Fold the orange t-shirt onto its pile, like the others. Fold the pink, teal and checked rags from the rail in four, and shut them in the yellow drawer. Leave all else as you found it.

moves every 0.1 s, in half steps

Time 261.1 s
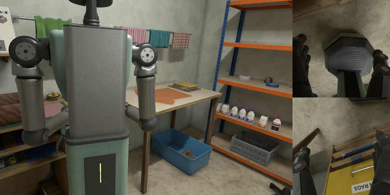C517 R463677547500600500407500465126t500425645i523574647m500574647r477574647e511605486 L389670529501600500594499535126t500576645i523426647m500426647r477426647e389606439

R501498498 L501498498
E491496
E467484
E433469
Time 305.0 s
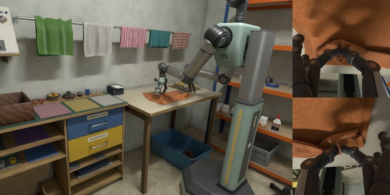C517 R611620710510599488576501565001t500487643i523578645m500506644r477577645e675572660 L546615674510599488576500565000t500510644i523422645m500494644r477423646e582563601

R491516508491500492500 L484534515491498492500t500480489m500527483
R492516506492500493500 L487530512492500493500t500477487m500531480
R495514503494500495500 L491526511494500495500t500478488m500530481
R499508502495498496500 L495518506497500497500t500477487m500531480
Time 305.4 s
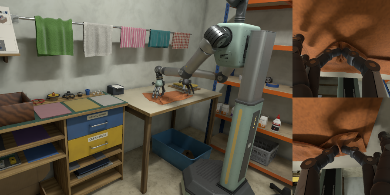C517 R609623711515597482576500565001t500487643i523578645m500506644r477577645e669570663 L543622677516597482576500566000t500510644i523422645m500494644r477423646e580556610

L499508502498500499500t500482491i500501500m500525486r500501500
Lt500488495i500502500m500517492r500502501
R501498498500502500500 Lr500501500
Lt500487494r500499500
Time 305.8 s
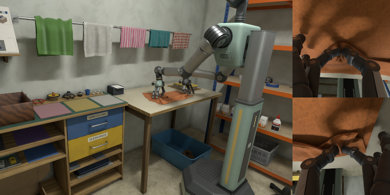C517 R610624711516597481576500565001t500487643i523578645m500506644r477577645e668569663 L543622677516597482576500565000t500510644i523424646m500494644r477424646e580555612

R500498500500500500500 Li500499500
hold
R505492494 Li500499500
R511488488 L502498494498500499500
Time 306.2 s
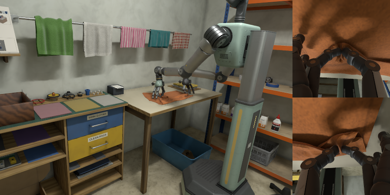C517 R610623711516597481576500566001t500487643i523578645m500506644r477577645e669569663 L543623677516597482576500565000t500510644i523423646m500494644r477423646e580555612

R516486485 L502496491497500497500
R519486482 L502496491497500497500
R520490480501500498500 L502498491497500497500
R519496482 L502500491
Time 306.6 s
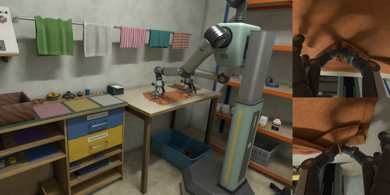C517 R614621707516597482576500565001t500487643i523578645m500506644r477577645e673571662 L544622676518596479576500565000t500510644i523423645m500494644r477423646e579554612

R519502482502500501500 L501500490498500499500
R519504485503500503500 L502502489497500497500
R516504488 L502502491
R511504491502500501500 L502502494
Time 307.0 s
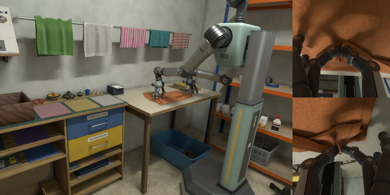C517 R617622704515597483576500566001t500487643i523578645m500506644r477577645e678573659 L544623675519596478576500565000t500510644i523423645m500494644r477423646e579554612

R505502494
R503500497
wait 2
R497494503 L503496497
R493490508502500501500 L503494497
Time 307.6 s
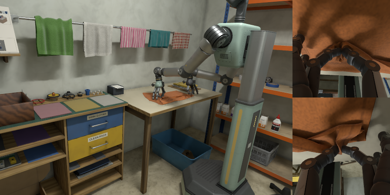C517 R617622704515598483576500566001t500487643i523578645m500506644r477577645e678574658 L544623674519596478576500565000t500510644i523423645m500494644r477423646e579555612

R488490514 L500494497
R485490517502500501500 L498492499498500499500
R486492519 L498492499
R486496519 L498492499497502497500
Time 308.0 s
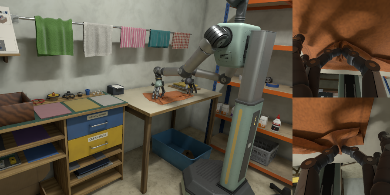C517 R614620708514598484576500565001t500487643i523578645m500506644r477577645e675572661 L543622674520595477576500565000t500510644i523423645m500494644r477423646e579554612

R485500517498500499500 L498494499495500496500
R487500515497500497500 L500494500495500496500
R488500514497500497500 L498496499497500497500
R492502509497500497500
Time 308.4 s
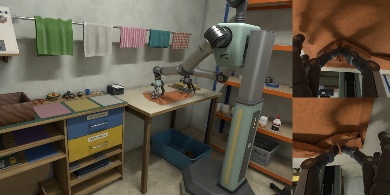C517 R611621712515597482576500565001t500487643i523578645m500506644r477577645e670570664 L543621675522594474576500565000t500510644i523423645m500494644r477423646e577551615

R497500503
hold
hold
L501496498498500499500
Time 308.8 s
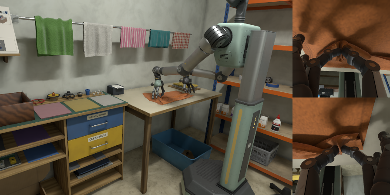C517 R611621712516597481576500565001t500487643i523578645m500506644r477577645e669569665 L543621675522594474576500565000t500510644i523423645m500494644r477423646e577551615

hold
L501498498
hold
hold
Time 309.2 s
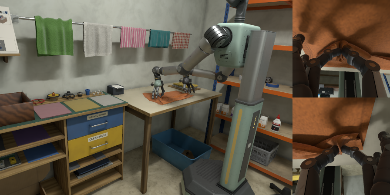C517 R611621712516597482576500565001t500487643i523578645m500506644r477577645e669569665 L543621675523594473576500565000t500510644i523423645m500494644r477423646e577550616

hold
R500498497 L501498496
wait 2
R501498498
hold
R503498500t500511496i500502499m500485493r500503499 L500496497502500501500t500488495i500497499m500515493r500497498
R503498503t500506498i500512493m500494497r500512494 L497496497t500495497i500487493m500507497r500488493
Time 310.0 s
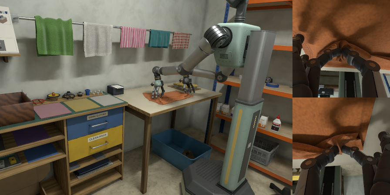C517 R611621712516597482576500565001t500487643i523578645m500506644r477578645e669569665 L543621675523594474576500565000t500510644i523422645m500494644r477423645e577550615

R503498505t500497501i500519488m500506502r500514492 L495496496t500503500i500482489m500496501r500486492
R502498507t500493501i500515491m500512502r500516490 L491496498502500501500t500509501i500484490m500488502r500482489
R501500508t500494501i500512492m500510502r500514490 L491498498t500506501i500487491m500491502r500484489
R499498510502500501500t500493501i500508494m500509501r500511491 L493498499502500501500t500507501i500491493m500491502r500489491
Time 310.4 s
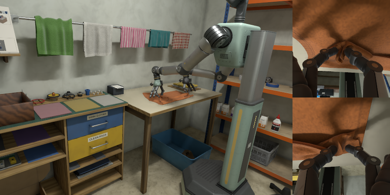C517 R611621714516597482576500565015t500483644i523596634m500515646r477596635e669569666 L541621675522594474576500565013t500516645i523403634m500486646r477403634e576550615

R499498510t500497501i500507495m500503501r500507494 L492496501t500503501i500494495m500497501
R501498508502500501500t500495500m500504500 L492496501502500501500t500505500m500495500
R499496507503500503500 L493496499503500503500t500503500m500498500
R496496507t500494500m500506500 L494496500505500504500t500506500m500495500r500499500
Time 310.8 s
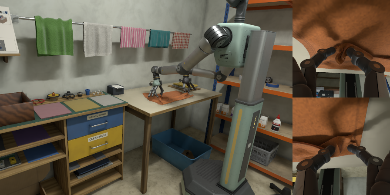C517 R610621717515597483576500565025t500478645i523601630m500521646r477602629e668568666 L539621675521595476576500565022t500521645i523397629m500481647r477398629e575549615

R496496507503500503500t500498500m500502500 L494496500505500504500t500502500m500498500
R498494506503500503500t500496500i500502498m500504500 L494494500505500504500t500504500m500496500
R499494507503502503500 L494494500505500504500t500502500m500498500
R499494507505502504500t500494500m500505500 L496492502505500504500t500505500m500495500
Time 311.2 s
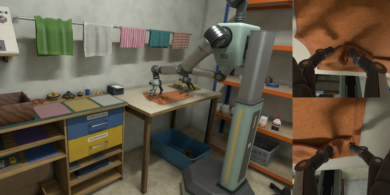C517 R610620719513598485576500565033t500474645i523601631m500525646r477602629e668568667 L537620676518596479576500565030t500524645i523397629m500477647r477397629e576551614

R498492506505500504500t500497500m500502500 L496492502505500504500t500502500m500498500
R499492504t500496500m500504500 L496490502505500504500t500505500m500495500
R498490506503500503500 L496490502505500504500t500502500m500498500
R498490506505500504500t500497500m500503500 L495490503505500504500t500505500m500495500
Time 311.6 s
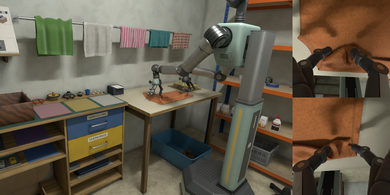C517 R609618720510599488576500565041t500470645i523601631m500529647r477602629e668568667 L536618677515597482576500565038t500528645i523397629m500473647r477397629e576552613

R498490506m500502500 L493490502505500504500t500502500m500498500
R499488504503500503500t500498500m500502500 L496488502505500504500t500504500m500496500
R498488506503500503500t500498500m500502500 L496488502505500504500t500502500m500499500
R497488503503500503500t500498500 L496486502505500504500t500503500m500497500
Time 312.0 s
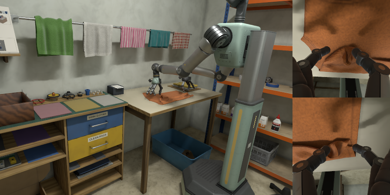C517 R608616722508599490576500565045t500468645i523601631m500531647r477602629e669568667 L535616678512598486576500565044t500531645i523397629m500470647r477397629e576553611

R497488503503500503500t500498500m500502500 L497486503505500504500m500498500
R497488503503500503500t500498500 L497488503505500504500t500503500m500498500
R497490503503500503500 L497490503m500498500
R499490502m500501500 L499492502502500501500
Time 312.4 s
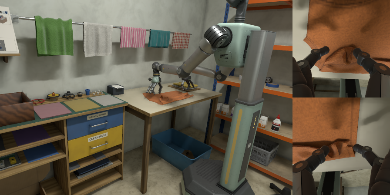C517 R607614723507599492576500565048t500466645i523601631m500532647r477602629e669568668 L534614679510599488576500565049t500534645i523397629m500468647r477397629e576554611

R500494500502500501500 L502492501502500501500
L501496498
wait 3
Lt500503500i500502501m500498500r500501501
Lt500513503i500508506m500488502r500508506
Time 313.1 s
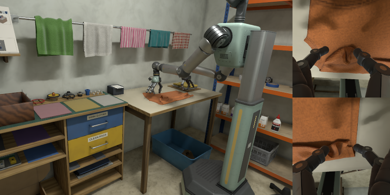C517 R607614723506599492576500565049t500466645i523601631m500533647r477602629e669568668 L534614679510599489576500565050t500534645i523397629m500467647r477397629e576554610

Lt500523503i500518512m500476502r500518512
Lt500533501i500523514m500465500r500521513
Lt500530498i500521512m500474499r500520511
Lt500520497m500483498
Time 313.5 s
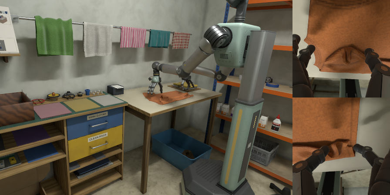C517 R607614723506599492576500565049t500466645i523601631m500533647r477602629e669568668 L534614679510599489576500565113t500564648i523420644m500434649r477418643e576554611

Lt500511497m500492498
Lt500506498
Li500501500
Rt500497501i500501499m500502501r500499501
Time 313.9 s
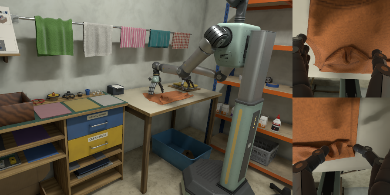C517 R607614723506599492576500565049t500466645i523601631m500533647r477602629e669568668 L534614679510599489576500565126t500575645i523426647m500427647r477425646e576554611

Rt500487503i500494504m500512502r500492506
Rt500477504i500485511m500524503r500482513 Lr500501500
Rt500467501i500478513m500535500r500476515
Rt500470497i500485508m500526498r500479511
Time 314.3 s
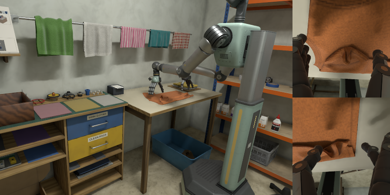C517 R607614723506599492576500565081t500451649i523589640m500550650r477591638e669568668 L534614679510599489576500565126t500576645i523426647m500426647r477426647e576554611

Rt500480497i500493503m500518497
Rt500488497i500500499r500494503
Rt500494498i500503497r500498501
Ri500504497
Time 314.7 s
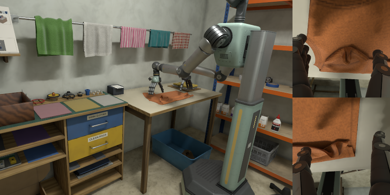C517 R607614723506599492576500565126t500426646i523572649m500574647r477574646e669568668 L534614679510599489576500565126t500576645i523426647m500426647r477426647e576554611

Rt500500499i500501498m500499500r500498501 L503498497502502501500t500498500i500501500m500501500r500501500
R500496497500498500500t500506502i500498499m500496501r500496502 L505496494503506500500t500493502i500504501m500503501r500504501
R501494496502494501500t500502500i500500497m500497500r500497500 L507496492503512500500t500497500i500503500m500503500r500503500
R500494494502492501500t500504501i500501497m500499500r500498500 L508494491503518500500t500496502i500502501m500502501r500502501
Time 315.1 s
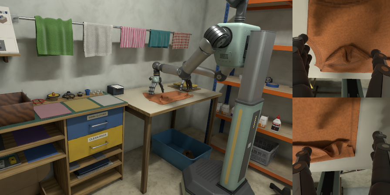C517 R607614723506600492575501567124t500429646i523569650m500571648r477571648e669568667 L534613679509599490579499561125t500572646i523429647m500429647r477429647e577556609

R500496494502492501500t500512504i500497500m500495502r500495502 L509494489500520500500t500487504i500507502m500507502r500507502
R498494496502492501500t500500498i500502498m500499499r500500499 L509496489500520500500t500499499i500502499m500501499r500502499
R500496494502492501500t500500498i500498499m500498499r500498499 L508496491503518500500t500500498i500502499m500502499r500502499
R500496494502492501500t500498497m500499498 L509496489503518500500t500503497i500501499m500501499r500501499
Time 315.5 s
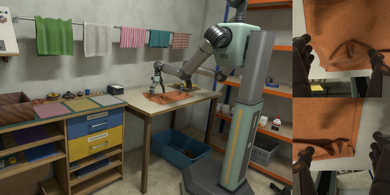C517 R606613722506600494571500571117t500434647i523569648m500568648r477568648e670568667 L536613677507599489586499550116t500566647i523434648m500433648r477434648e578558606

R500496494502492501500t500501498i500497499m500497499r500497499 L509496489503520500500t500500498i500503499m500503499r500503499
R500496494500492500500t500503500i500496500m500496500r500496500 L509496489503520500500t500498499i500504500r500504500
R501496493500492500500t500503500i500496500m500495500r500496500 L509496489503520500500t500496500i500504500m500503500r500504500
R499496492502492501500t500503500i500496500m500495500r500495500 L511496491503520500500t500496500i500504500m500504500r500505500
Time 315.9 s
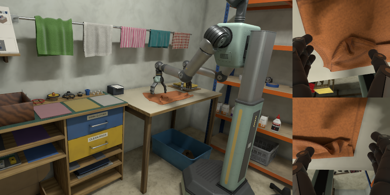C517 R606612721506600494566500575112t500434645i523564647m500564647r477564647e670569666 L538612675506599491593498536113t500566645i523437647m500436647r477437647e579561603

R499496492502492501500t500506500i500496500m500495500 L511496491503520500500t500494500i500504500m500505500
R500496494502492501500t500504500i500496500m500495500r500496500 L509496489503518500500t500497500i500504500r500504500
R500496494500492503500t500504500i500496500m500495500r500496500 L508496491503518500500t500495500i500504500m500504500r500505500
R501496493500492503500t500506500i500496500m500495500r500496500 L508498491500520500500t500493500i500504500m500504500r500505500
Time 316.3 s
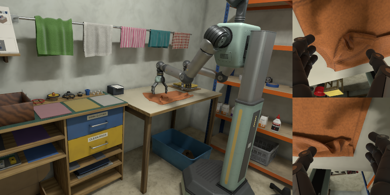C517 R606612720505600496561501579101t500439645i523560647m500558647r477559647e670569665 L540612674504600492598497522103t500561645i523442647m500441647r477442647e581563600

R501496493502492501500t500509500i500493500m500495500r500495500 L508498491500520500500t500491500i500504500m500504500r500505500
R501498493502492501500i500496500m500495500r500495500 L508498491503520500500i500505500m500504500r500505500
R501498493502492501500t500508500i500496500m500495500r500495500 L509498489503520500500t500493500i500505500m500505500r500505500
R499496492500492500500i500496500m500495500r500495500 L509496489503518500500i500505500m500505500r500505500
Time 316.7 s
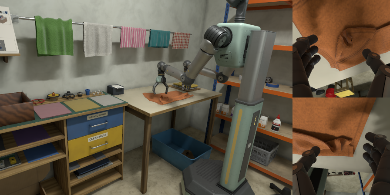C517 R606612719504600497556501583087t500447645i523554647m500552647r477553647e671570664 L541612672503600492600498506089t500553645i523447647m500446647r477448647e582565597

R499496492500492500500t500506500i500492500m500495500r500495500 L508496491503518500500t500494499i500505500m500505500r500505500
R501498493502490501500i500495500m500495500r500495500 L508498491503520500500i500505500m500505500r500505500
R502498491502492501500t500506500i500495500m500495500r500495500 L508498491503520500500t500494500i500505500m500505500r500505500
R502498491502492501500i500495500m500495500r500495500 L508498491503518500500t500501500i500505500m500505500r500505500
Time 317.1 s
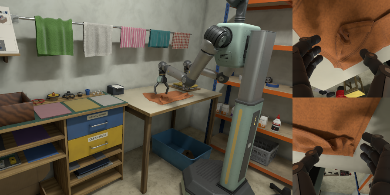C517 R606612717504600497551500586077t500452645i523548647m500547647r477548647e672571663 L542611671502600494600498493079t500548645i523452647m500451647r477453647e584567594

R502498491502492501500t500506500m500495500r500495500 L508498491503520500500t500498500i500505500m500505500r500505500
R499498492502492501500t500500499i500495500m500495500r500495500 L508498491503520500500t500499500i500505500m500505500r500505500
R499498492500492503500t500502500i500495500m500495500r500495500 L508498491502520501500t500495500i500505500m500505500r500505500
R502498491500492503500t500504500i500495500m500495500r500495500 L508500491500518500500t500492500i500505500m500505500r500505500
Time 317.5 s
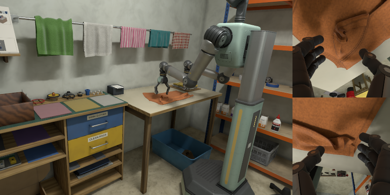C517 R605611716502600498545500589067t500456645i523542647m500540647r477542647e673571661 L544611669501600496597498477071t500546645i523459647m500457647r477460647e586569592

R502498491500492500500i500495500m500495500r500495500 L508498491501520498500t500489500i500505500m500505500r500505500
R502498491500492500500t500505500i500495500m500495500r500495500 L509496492503520500500t500496500i500505500m500505500r500505500
R502498491502492501500t500505500i500495500m500495500r500495500 L508498491503520500500t500495500i500505500m500505500r500505500
R501498490502492501500t500505500i500495500m500495500r500495500 L508500491503518500500t500495500i500505500m500505500r500505500
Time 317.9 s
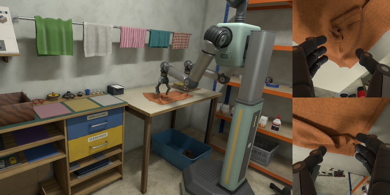C517 R606611714502600498540501592057t500460645i523537647m500535647r477537647e674572660 L545611667501600497593498464059t500539645i523463647m500462647r477465647e588570590

R501498490502492501500t500505500i500495500m500495500r500495500 L508498491503518500500i500505500m500505500r500505500
R501498490502492501500t500505500i500495500m500495500r500495500 L508498491503520500500t500495500i500505500m500505500r500505500
R502498491502492501500t500505500i500495500m500495500r500495500 L508498491503520500500t500495500i500505500m500505500r500505500
R501498493502492501500t500506500i500495500m500495500r500495500 L507498492502520501500t500495500i500505500m500505500r500505500
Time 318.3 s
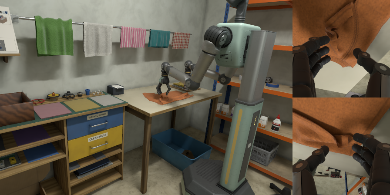C517 R606611713501600500535500594047t500466645i523532647m500530647r477532647e675573659 L547611666500600499587499451048t500534645i523469647m500468647r477470647e591571588

R501498493502492501500t500506500i500495500m500495500r500495500 L507498492502520501500t500495500i500505500m500505500r500505500
R501498490500492500500t500506500i500494500m500495500r500495500 L508500491501518498500t500494500i500505500m500505500r500505500
R502502489500492500500t500506500i500494500m500495500r500495500 L509502492501518498500t500494500i500505500m500505500r500505500
R502504489500490500500t500506500i500494500m500495500r500495500 L508502491500520500500t500494500i500505500m500505500r500505500
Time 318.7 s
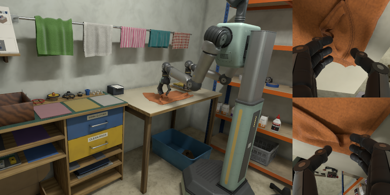C517 R606611711501600500528500596033t500473645i523524647m500523647r477525647e675573657 L548612664500600500578500438035t500527645i523476647m500474647r477477647e593572587

R503508487500490500500t500506500i500494500m500495500r500495500 L508508491500520500500t500494500i500505500m500505500r500505500
R502512486499490502500t500506500i500494500m500495500r500495500 L508514491500520500500t500494500i500505500m500505500r500505500
R502518486500490503500t500506500i500494500m500495500r500495500 L508518491500520500500t500494500i500505500m500505500r500505500
R503522487500490500500t500506500i500495500m500495500r500495500 L508522491500518500500t500494500i500505500m500505500r500504500
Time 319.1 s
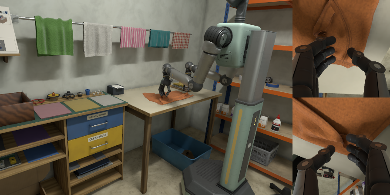C517 R606614708500600500520500598021t500479645i523518647m500518647r477519647e676574655 L550615662500600500568500426023t500520645i523481647m500480647r477483647e595573585

R504526490501490498500t500506500i500495500m500495500r500495500 L507524492500518500500t500494500i500505500m500505500r500505500
R501524493500492500500t500505500m500496500r500495500 L504524495500518500500t500495500i500505500m500505500
R501524496500494500500t500507498i500496499m500497499r500496499 L501524496502512501500t500497499i500502500m500502500r500502500
R500522497t500515494i500492497m500493497r500493497 L501522496502506501500t500488495i500506498m500506498r500506498
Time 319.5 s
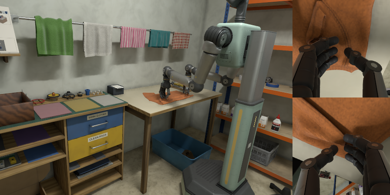C517 R606619707500600500515500599011t500485645i523513647m500513647r477514647e677575653 L551619662500600500559500419012t500515645i523486647m500485647r477487647e596574583

R503518497t500502500i500499500m500499500r500499500 L501518498t500499500i500501500m500502500r500501500
Rt500497501m500501501r500500501
Ri500503501 Lm500500501
hold
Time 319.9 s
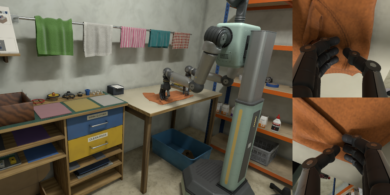C517 R606623706500600500514500599004t500489644i523511646m500511646r477512646e678575653 L551623661500600500557500418007t500512644i523488647m500487647r477489646e596574583

hold
hold
hold
L500498500
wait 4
R501500498 L501500498
hold
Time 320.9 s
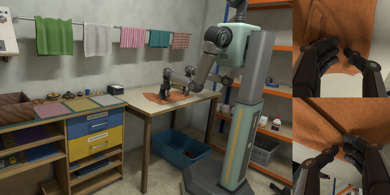C517 R606623706500600500514500599007t500486645i523512646m500512646r477512647e678575653 L550623662500600501557501418008t500513645i523488647m500488647r477488647e596574583

R501502498 L501502498
hold
R501502498 L501502498
hold
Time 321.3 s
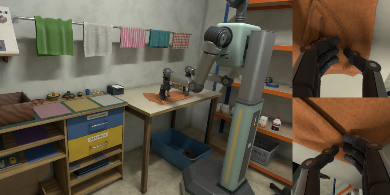C517 R606623706500600500514500599007t500486645i523512646m500512646r477512647e678575653 L550623662500600501557501418008t500513645i523488647m500488647r477488647e596574583

L501502498
R500500500
R500502500 L501500498
L501500498
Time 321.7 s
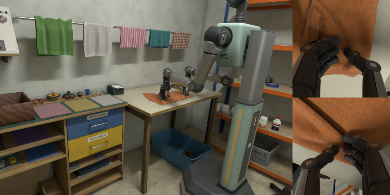C517 R606624707501600500514500599007t500486645i523512646m500512646r477512647e678575653 L550624662500600500557501418008t500513645i523488647m500488647r477488647e596574583

R501500498 L501502498
R501500498
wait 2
Rt500499500i500501500m500502500r500501500 Lr500499500
Rt500498500i500502500m500503500r500502500 L500500500t500503500i500498500m500498500r500497500
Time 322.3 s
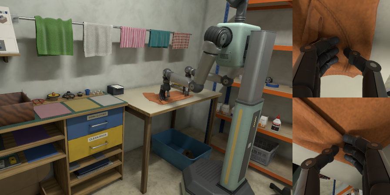C517 R606624707500600500514500599008t500486645i523512646m500512646r477512647e678575653 L550624662500600500557501418008t500513645i523488647m500488647r477488647e596574583

R502500501t500499500i500501500r500501500 L499500502t500501500i500499500m500499500r500499500
R502502504t500497500i500503500m500504500r500503500 L497500503t500504500i500497500m500496500r500496500
Rt500499500i500501500m500501500r500501500 L497500503t500501500i500499500m500499500r500499500
R502500501t500496500i500504500m500504500r500504500 L499500504t500504500i500496500m500496500r500496500
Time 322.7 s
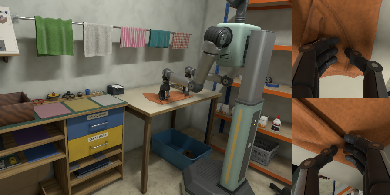C517 R606624707500600500514500599013t500484645i523514646m500515646r477514647e678575653 L550625662500600500557501418012t500516645i523486646m500486647r477486646e595574583

R502500504t500499500i500501500m500501500r500501500 L499502504t500501500i500499500m500498500r500499500
R502500504t500495500i500504500m500504500r500504500 Lt500504500i500496500m500495500r500496500
R502502504t500499500i500501500m500501500r500501500 L499500502t500502500i500498500m500497500r500498500
Rt500496500i500504500m500504500r500504500 L497500503t500506500i500494500m500493500r500494500
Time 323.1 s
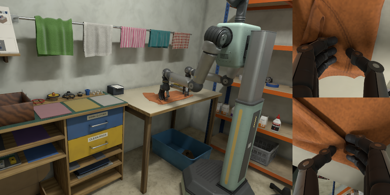C517 R606625708500600500514500599018t500481645i523517646m500517646r477517647e677574653 L549625663500600500557501418018t500518645i523484646m500483646r477484646e594573584

R503502503t500499500i500501500m500502501r500502500 L497500503t500504500i500496501m500495501r500495501
R502500504t500496500i500505500m500506501r500505500 L497500503t500507500i500493501m500492501r500492501
R502500504t500499500i500501500m500504501r500501500 L497500503
R500502503t500496500i500504500m500507500r500504500 L499500504t500509500i500491500m500491500r500491500
